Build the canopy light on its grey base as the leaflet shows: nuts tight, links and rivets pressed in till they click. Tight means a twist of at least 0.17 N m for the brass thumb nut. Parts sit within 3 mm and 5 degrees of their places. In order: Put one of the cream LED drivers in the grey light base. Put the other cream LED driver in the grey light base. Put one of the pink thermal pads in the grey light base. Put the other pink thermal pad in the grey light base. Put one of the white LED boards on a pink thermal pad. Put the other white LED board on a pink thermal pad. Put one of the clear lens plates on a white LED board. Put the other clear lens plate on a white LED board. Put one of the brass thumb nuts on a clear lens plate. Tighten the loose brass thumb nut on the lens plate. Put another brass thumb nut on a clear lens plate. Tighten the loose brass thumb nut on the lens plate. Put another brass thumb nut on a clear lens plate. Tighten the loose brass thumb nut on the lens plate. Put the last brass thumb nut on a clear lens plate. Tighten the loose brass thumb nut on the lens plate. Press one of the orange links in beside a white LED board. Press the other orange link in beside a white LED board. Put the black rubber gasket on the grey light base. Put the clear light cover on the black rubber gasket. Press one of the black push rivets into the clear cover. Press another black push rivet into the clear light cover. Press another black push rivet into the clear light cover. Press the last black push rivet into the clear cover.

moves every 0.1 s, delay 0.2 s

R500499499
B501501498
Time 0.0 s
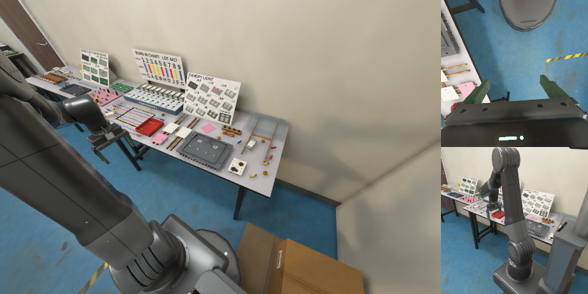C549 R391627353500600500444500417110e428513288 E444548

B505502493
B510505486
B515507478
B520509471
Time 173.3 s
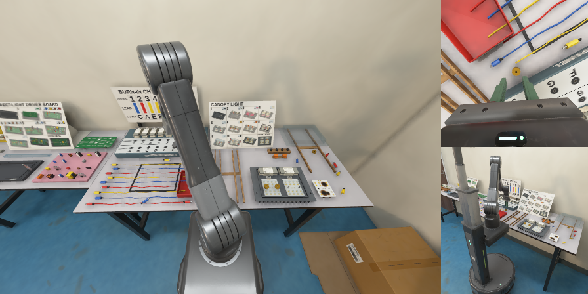C546 R459661394500600500410500543035e470528340 E500545

R498519499
R497524499
R498524499
R499520499500500501500
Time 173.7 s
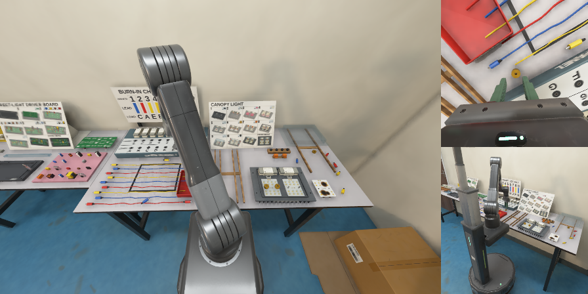C546 R458667394500600500410500543035e467532345 E500545

R500515499
R501508499
R501501499500500500500
hold
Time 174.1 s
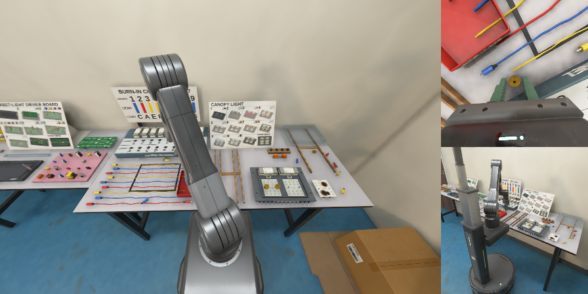C546 R458676393500600500410500543035e465536349 E500545

R501499499500500500480
hold
hold
hold
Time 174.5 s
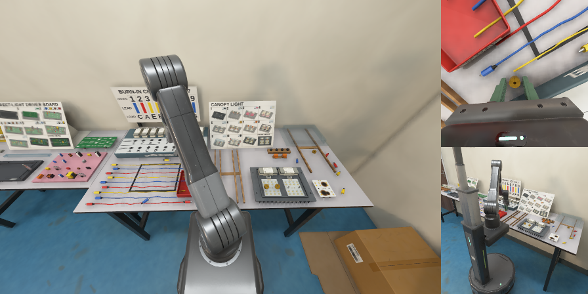C546 R458676393500600500410500543035e465536349 E500545

hold
hold
R500499499500500500491
hold
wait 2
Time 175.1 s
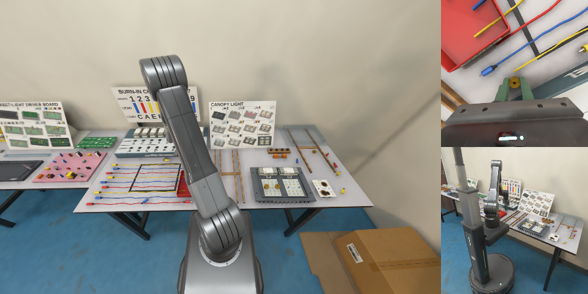C546 R458676393500600500410500543022e465536349 E500545

R502487499
R504473499500498500500
R513459498500494500500
R525452497500488500500
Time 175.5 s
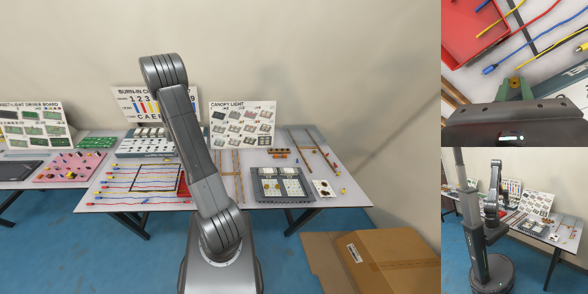C546 R458670393500600500409500542022e467532345 E500545

R540459495500480500500
R550472493500475500500
R548484494500477500500
R540493495500481499500
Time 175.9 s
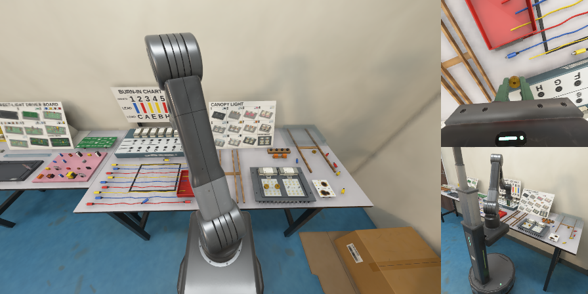C546 R474653392499600500401499515022e481521335 E500545

R529498496500485499500
R522499497500488499500
R528499496500486499500
R538500494500481500500
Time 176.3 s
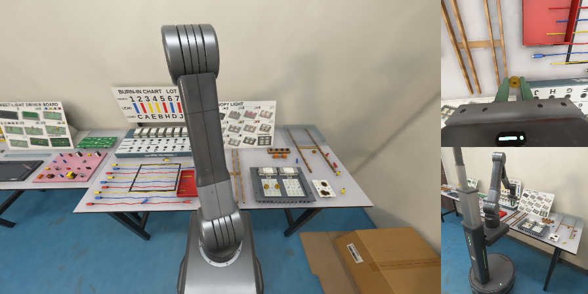C546 R488651390500600500400500491022e488519333 E500545

R550500491500475500500
R559499488500470499500
R562499485500467499500
R561499483500467500500
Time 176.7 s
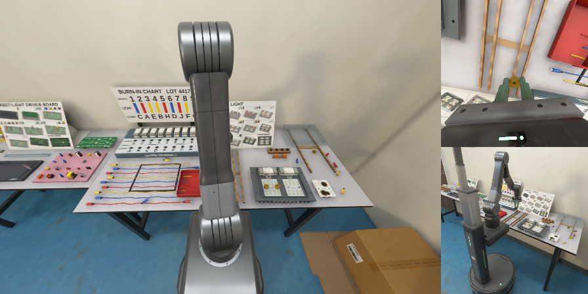C546 R509651386500600500411500455022e498518332 E500545

R560500480500467499500
R560500477501466499500
R559499475500466499500
R557499473500467499500
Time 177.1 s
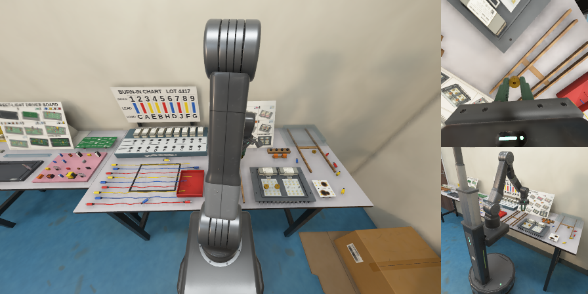C546 R536651378499600500445500417022e510517330 E500545

R555500470500467499500
R553500467500468499500
R544499470500472499500
R533499475500478499500
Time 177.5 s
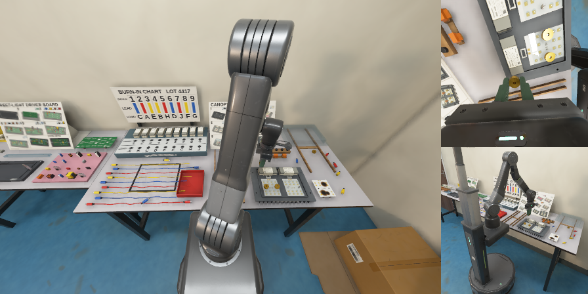C546 R561651365499600500492500400022e523518326 E500545

R521499482500485499500
R515500487500490499500
R520501483499487499500
R527503476500481499500
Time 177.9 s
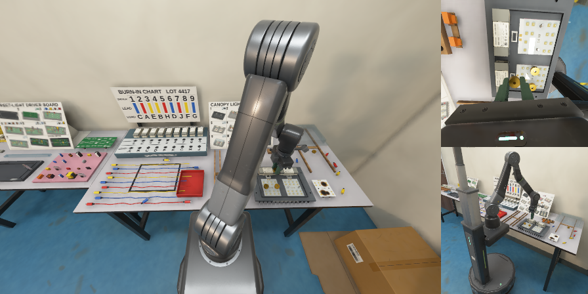C546 R573651356500600500520500402022e528518323 E500545

R530509472500479500500
R529516473500481500500
R519521483500487499500
R508521493500494499500
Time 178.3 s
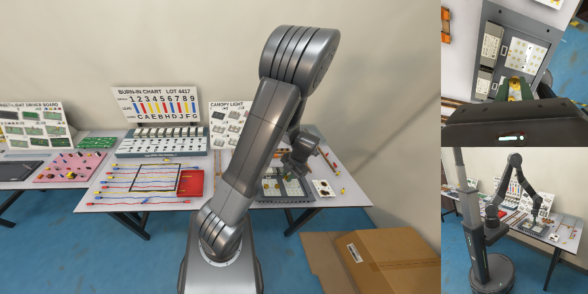C546 R585655345499600501546501411022e538520322 E500545

R501512498
hold
hold
hold
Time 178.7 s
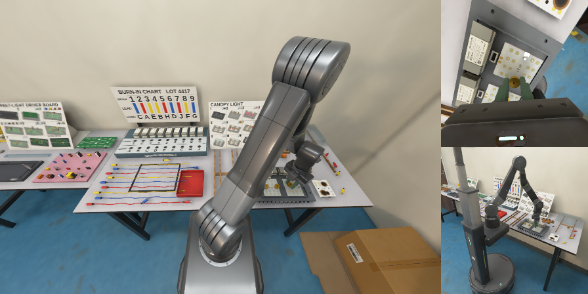C546 R587661343500600501550500414022e543523324 E500545

R499500500
hold
R498500500
R498500500
R498500500
hold
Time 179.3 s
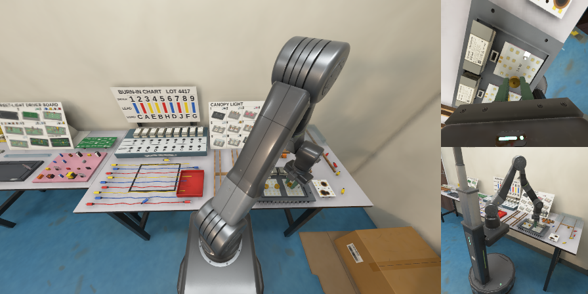C546 R587662344500600501550500414022e543523324 E500545

hold
R499502500
R499505500
R500506499
R499506499
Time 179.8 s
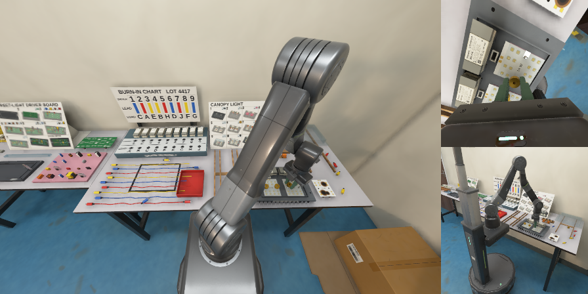C546 R587663344500600501550500414022e543524325 E500545

hold
hold
R499501500500523500500
R499501500500546500500
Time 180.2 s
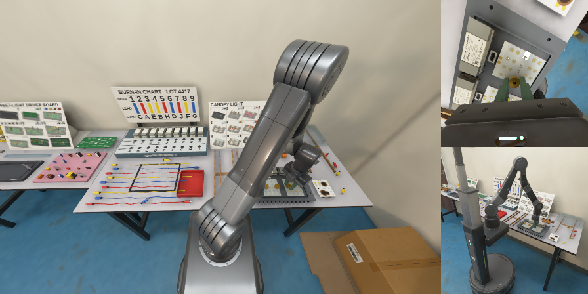C546 R587664344500600501550500414022e544525326 E500545

R499501500500554500500
R499501500500555500500
R499501500500555500500
R499501500500555500500
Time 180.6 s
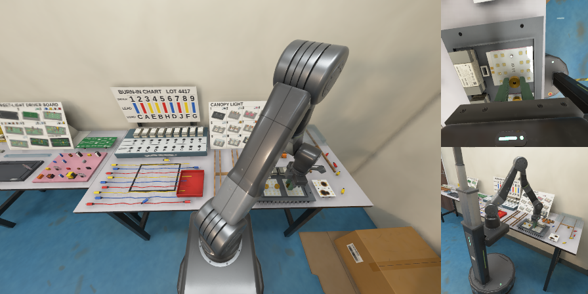C546 R587664344500600500477500403022e544525326 E500545

R499501500500555500500
R499501500500554500500
R499501500500554500500
R499501500500555500500
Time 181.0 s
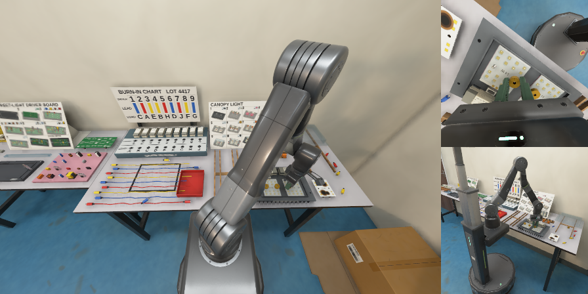C546 R587664344500600500408500461022e544525326 E500545

R499501500500555500500
R499501500500555500500
R499501500500555500500
R499501500500555500500
